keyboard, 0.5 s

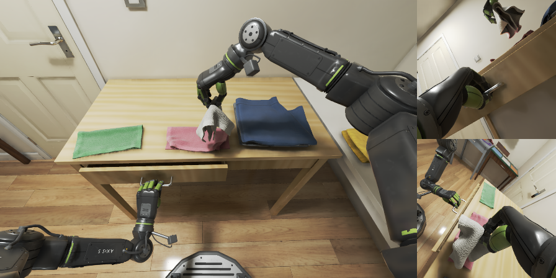R 6 342 435, -1 100 0, -100 -1 2, 4, tips 15 28 124, 21 48 125, 3 48 125, -13 47 122, -28 49 109. L -192 631 314, 5 41 91, -3 91 -41, 0, tips 16 -40 123, 23 -49 124, 3 -45 122, -13 -46 121, -28 -52 110. Base. Head 0 49. Camera 1345, 0 76 66, 100 0 0

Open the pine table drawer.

R> x4 L> s44
